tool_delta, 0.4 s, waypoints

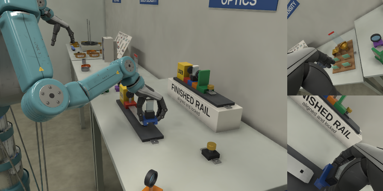R 32 401 817, 0 100 0, 97 0 25, 46, tips 16 12 125, 21 72 126, 5 72 125. L -414 206 1285, 0 100 0, -65 0 -76, 96, tips 15 12 123, 21 -106 124, 4 -106 125. Base. Camera 466, 0 36 93, 100 -1 0

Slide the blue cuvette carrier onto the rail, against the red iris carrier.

R498492520500500489485t500524496i500486496m500492498 L500500500
